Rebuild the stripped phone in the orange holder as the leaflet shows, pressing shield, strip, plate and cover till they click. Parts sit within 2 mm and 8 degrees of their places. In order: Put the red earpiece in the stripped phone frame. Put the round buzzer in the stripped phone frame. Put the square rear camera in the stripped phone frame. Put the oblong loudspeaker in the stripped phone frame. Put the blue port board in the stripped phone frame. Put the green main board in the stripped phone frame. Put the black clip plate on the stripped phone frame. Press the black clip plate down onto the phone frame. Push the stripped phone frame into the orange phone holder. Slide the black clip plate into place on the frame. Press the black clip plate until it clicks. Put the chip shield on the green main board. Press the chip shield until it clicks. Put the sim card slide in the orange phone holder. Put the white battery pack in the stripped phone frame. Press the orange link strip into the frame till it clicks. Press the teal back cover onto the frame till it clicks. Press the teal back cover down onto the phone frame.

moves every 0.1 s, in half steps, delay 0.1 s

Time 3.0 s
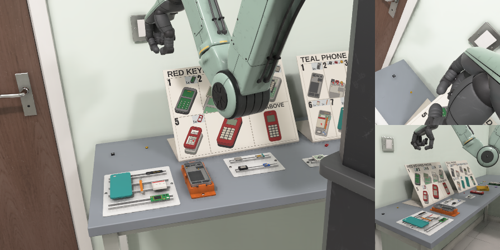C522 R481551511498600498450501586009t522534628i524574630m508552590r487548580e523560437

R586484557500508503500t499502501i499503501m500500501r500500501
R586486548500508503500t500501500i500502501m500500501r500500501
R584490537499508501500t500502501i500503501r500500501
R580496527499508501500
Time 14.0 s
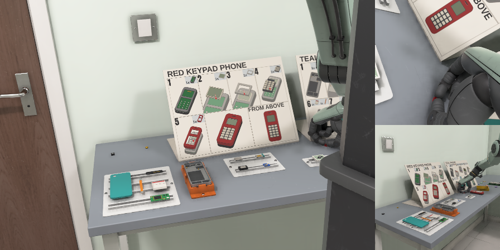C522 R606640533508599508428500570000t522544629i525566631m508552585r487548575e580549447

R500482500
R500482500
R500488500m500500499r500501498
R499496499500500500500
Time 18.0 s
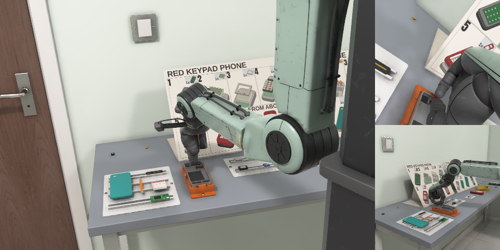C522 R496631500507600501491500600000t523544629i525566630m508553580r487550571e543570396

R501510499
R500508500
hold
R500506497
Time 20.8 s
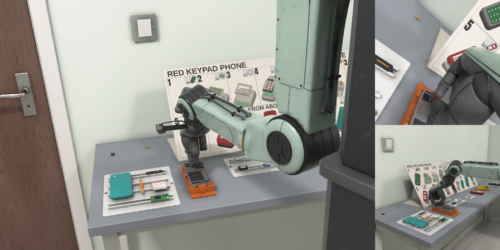C522 R496633500507600501489500599000t522544629i525566631m508552580r487550571e543570396

R500486500
R501482499t500498500i500502499
R504484499t500495500i499506500m500499504r500499504
R510488502t500497500m500498505r500499506
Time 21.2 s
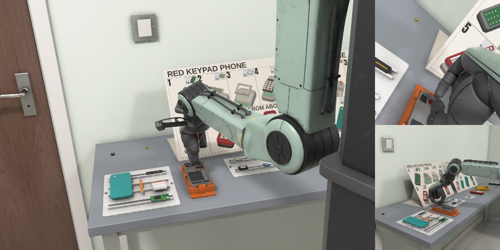C522 R497630500508600500489500599000t522543629i525567630m508552580r487550571e543570395

R511492503m500498505r500499507
R507496502m500500503
Rm500500503r500500503
Rm500501502
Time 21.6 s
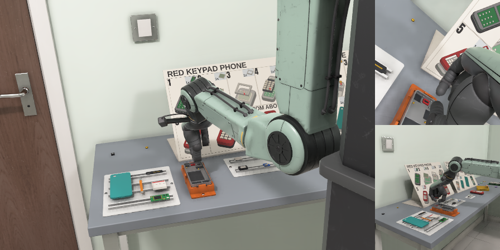C522 R498628500508600500489500599002t522540629i524572631m508550586r487549578e544570395

Rm500501502
R497500500t500499500i500501500
R486498500m500501502
R472498499500500503500i500501500
R458496499500500506500
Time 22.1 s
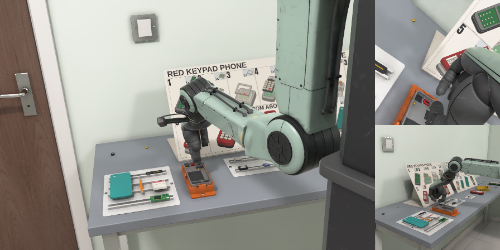C522 R496628500507600500489500599004t522539629i524574631m508552589r487549579e543570396

R448496497500500508500
R436496496498500513500
R431494496498500515500
R431494496500500514500
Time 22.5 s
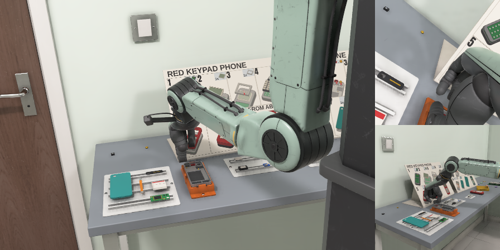C522 R485627499501600500489500599004t522539629i524574631m508552590r487549579e541570399

R436496496498500513500
R445494497498500510500
R453496497500500508500
R465496497
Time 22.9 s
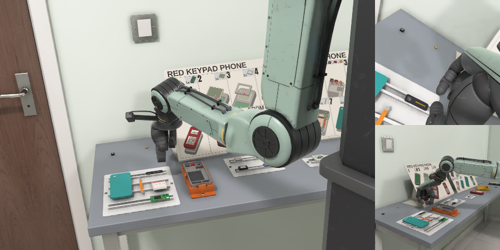C522 R470626499492600499489500599004t522539629i524574631m508552590r487549579e537570404

R477498499498500504500
R489500500
hold
hold
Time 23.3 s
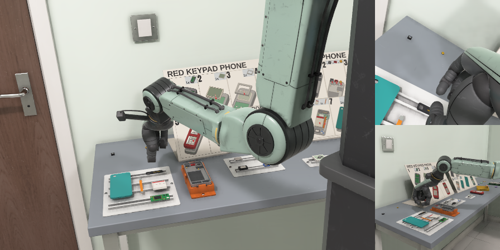C522 R465626498490599499489500599004t522539629i524574631m508552590r487549579e536570405

hold
R495500518
R493500539
R489498559
R488500572
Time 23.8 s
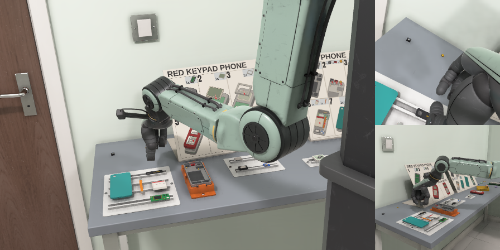C522 R464626504489599498489500599005t522539629i524574631m508552590r487549579e532569410

R486500584
R484498591
R484498589
R486498579
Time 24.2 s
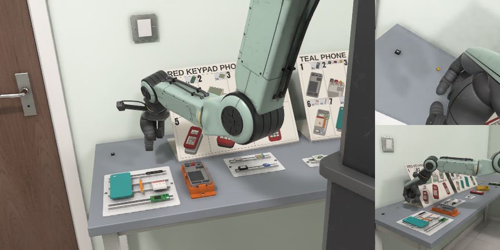C522 R461626523489599498489501599005t522539629i524574631m508552590r487549579e523564426

R489500565
R490502553
R493508542
R495512535
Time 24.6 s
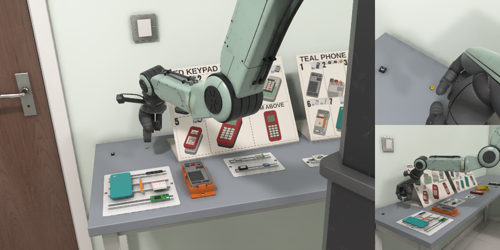C522 R459626535490599498489501599005t522539629i524574631m508552590r487549579e518560435

R495516527
R496520520
R498522510
R501520501
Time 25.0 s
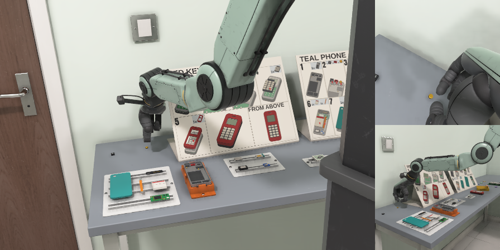C522 R458630542490599498489501599005t522539629i524574631m508552590r487549579e515555442

R500512500
hold
hold
hold
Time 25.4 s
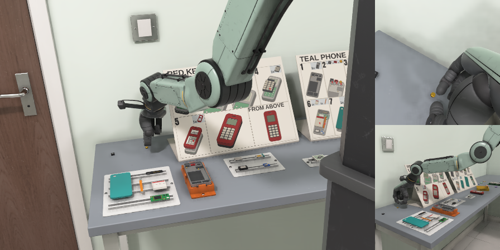C522 R458633542489599499489500599005t522539629i524574631m508552590r487549579e515555442

R498500507
R498500515
R496502520
R498506515
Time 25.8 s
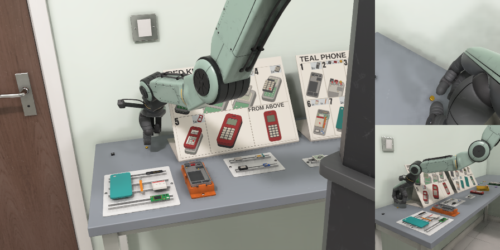C522 R457633544489599499489500599005t522539629i524574631m508552590r487549579e514554444

R498506515
R500510511
R498510510
R498512507
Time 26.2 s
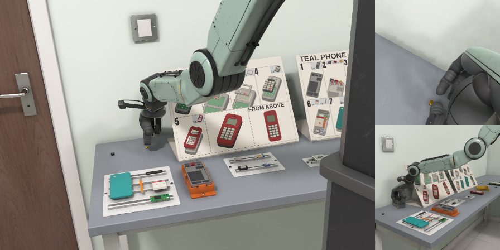C522 R457635547489599499489500599005t522539629i524574631m508552590r487549579e512551448

R500516506
R498516504
R499518501
R500518500
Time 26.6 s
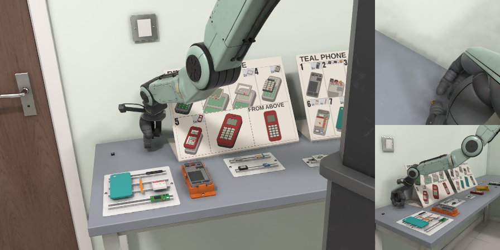C522 R456638548489599499489500599005t522539629i524574631m508552590r487549579e511548451

hold
hold
R501500499
hold
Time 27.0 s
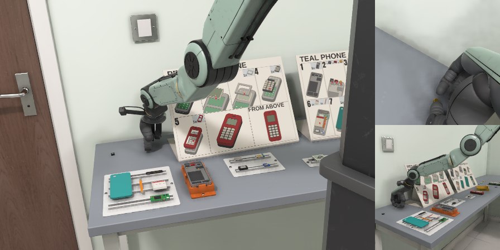C522 R456640549489599499489500599005t522539629i524574631m508552590r487549579e510547453

hold
hold
R499502501500500497500
hold
hold
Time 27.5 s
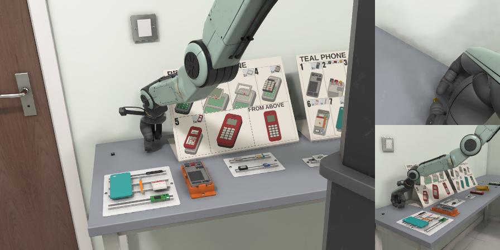C522 R457640549491600499489500599005t522539629i524574631m508552590r487549579e509546453

hold
R501498499500500503500
hold
R500500500500500503500
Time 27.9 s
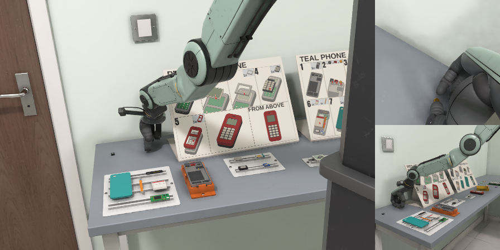C522 R457640548490599499489500599005t522539629i524574631m508552590r487549579e510547453

R500500500
hold
hold
Rt500502500i500498500
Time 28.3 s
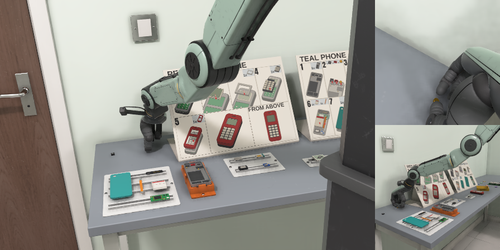C522 R457640548489599499489500599005t522539629i524574631m508552590r487549579e510547452

Rt500505500i500494500
Rt500505500
Rt500504500i501494500
Rt500503500i501494500
Rt500503500i501494500
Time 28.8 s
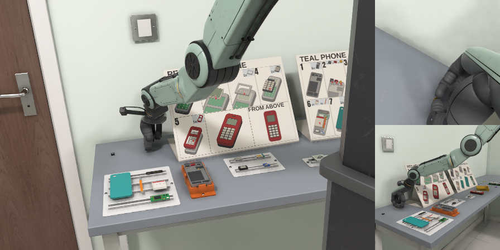C522 R457640548489599499489500599000t522544629i524568631m508552590r487549579e510547452

R500498500t500500499i500498499
R500494500t501502497i501497497m500500497r500500498
R500488500m500499496r500500496
R500482500t501505498i501496498
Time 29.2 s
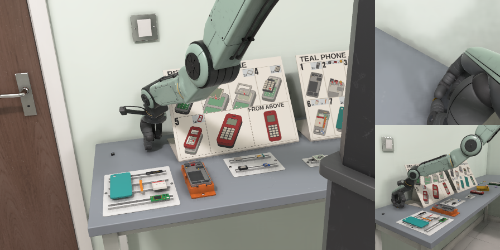C522 R457639548489599499489500599000t522543629i525566631m508552589r487549579e510547452

R500482500i500497499m500500496r500500497
R500488500t500504499r500501497
hold
Rm500501498
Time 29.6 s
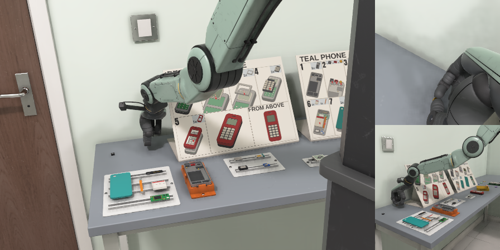C522 R457636548489599499489500599000t522544629i525566632m508552584r487549574e511549450

hold
R500498497
R503496483
R507496463
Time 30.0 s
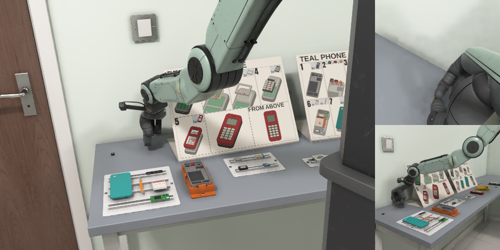C522 R457636548489599499489500599000t522544629i525566632m508553582r487550573e512551448

R510494444
R515490428
R517488416
R517488407t501504498i501496498
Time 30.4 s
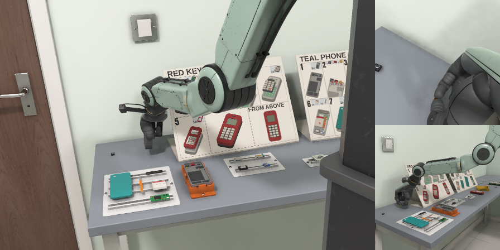C522 R459634537489599499489500599000t522544629i525566632m508553582r487550573e518558437

R519490403
R519490403m500500499r500500499
R517490413
R514492427r500500498
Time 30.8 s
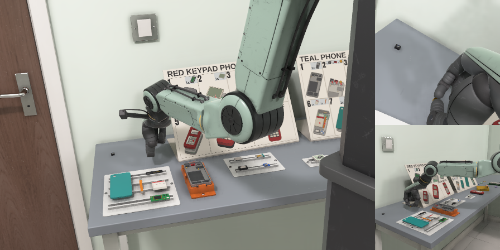C522 R463631514489599499489499599000t522544629i525566632m508553581r487550573e530568414

R515494442
R516496455
R522496468
R533496477
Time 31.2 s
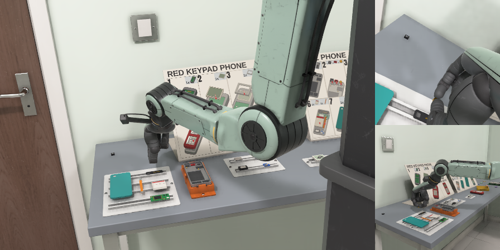C522 R467630502489599499489500599000t522544629i525566632m508553581r487550571e536570405

R547498486500498500500
R560500494
R572500501
R583500504499498499500
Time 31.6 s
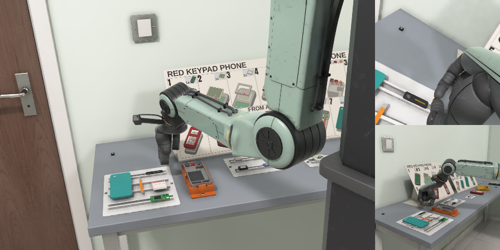C522 R478629499488599499488500599000t522544629i525566632m508553581r487550571e542570398

R583502504
R576502505500500500500
R562502505
R547504503
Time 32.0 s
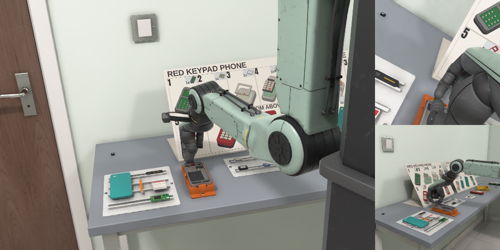C522 R495629500488599499488500599000t522544629i525566632m508553581r487550571e545570392

R527508502
R511512500
hold
hold
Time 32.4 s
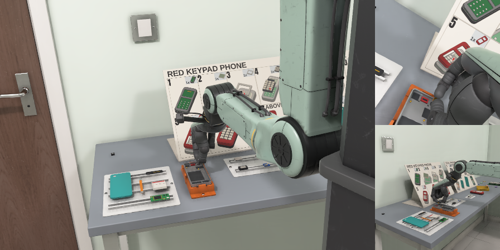C522 R500631501488599499487500599000t522544629i525566632m508553581r487550571e545570391

hold
R500506500
R500510500
R499510501
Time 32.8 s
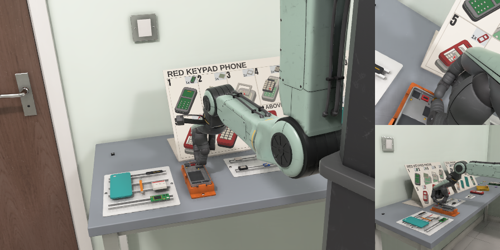C522 R501632501489599499488500599000t522544629i525566632m508553581r487550571e545570391

R499508501
R500506500
hold
hold
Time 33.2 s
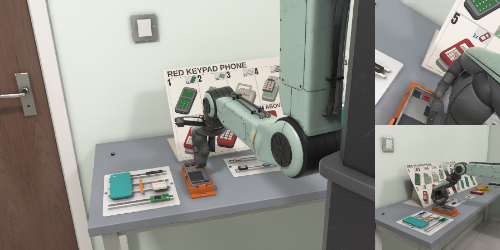C522 R500633501488599499488500599000t522543629i525566631m508553581r487550571e545570392

R501502499
R501498499
hold
R499500499500500497500
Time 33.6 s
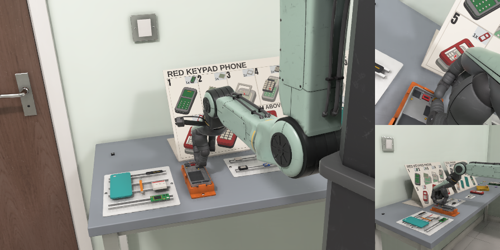C522 R501633501489599499488500599000t522543629i525566631m508553581r487550571e545570391

hold
R500502500
hold
hold
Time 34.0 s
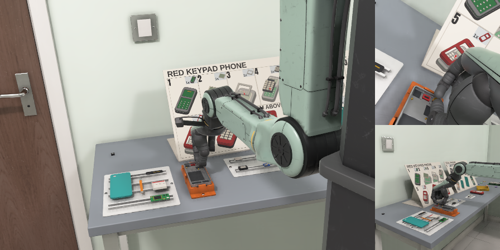C522 R500633501490599499488500599000t522543629i525566631m508553581r487550571e545570391

Rt501504499i500497499m500500499
Rt500501500i500499500
R500500500t500499500i500501500m500500501
Rm500500501
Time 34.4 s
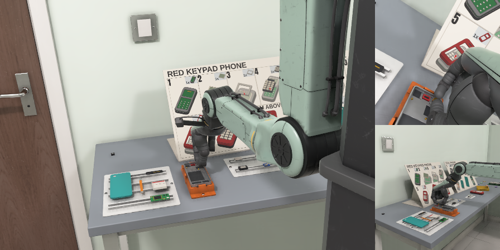C522 R500633501490599499488500599000t522543630i525566631m508553580r487550571e545570391

Rt500498500i500502500
Rt500498500i500502500
Rt500496500i500504500
Rt500495500i499508500m500500502r500499503
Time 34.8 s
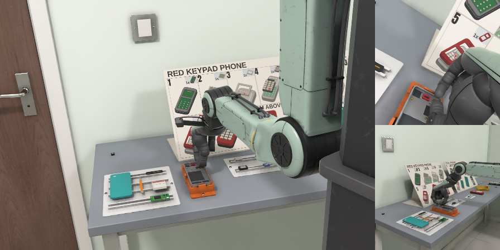C522 R501633501490599499488500599001t522540630i525568631m508553581r487550571e545570391

Rt500498500i499506500m500500505r500499505
Rm500500506r500499506
R500498500t500501499m500500505r500500505
R500492500m500500503r500500504
